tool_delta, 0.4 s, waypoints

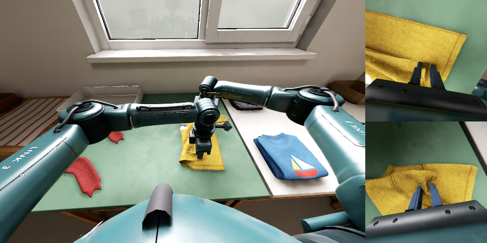R 118 421 506, 8 95 30, 97 0 -25, 20. L 68 424 272, 0 100 0, -3 0 -100, 21. Base. Head -8 43. Camera 440, 0 68 73, 100 0 0

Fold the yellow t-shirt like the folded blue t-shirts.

R499506503500500500492 L500500502500500500492 B500500500
